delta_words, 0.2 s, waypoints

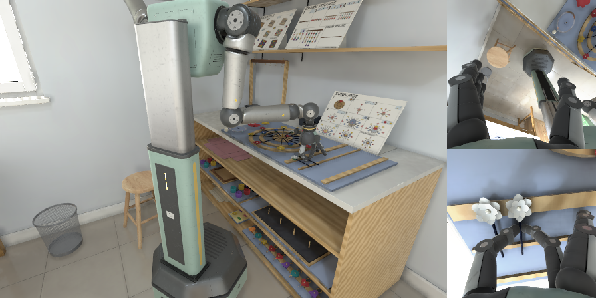R 400 478 1025, 9 99 4, 87 -10 48, 0, tips 0 -11 144, 23 93 137, 0 6 146, -23 91 138. L -226 -7 1562, 0 100 0, 85 0 -53, 126, tips 0 76 145, 23 -74 147, 0 -74 147, -23 -74 147. Base. Camera 1308, -1 38 92, 100 2 0

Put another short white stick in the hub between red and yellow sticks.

R right 1 away 1 tipaway 0 open 1t500505498i500494504m500491496r500498501 L right 1 B500500500
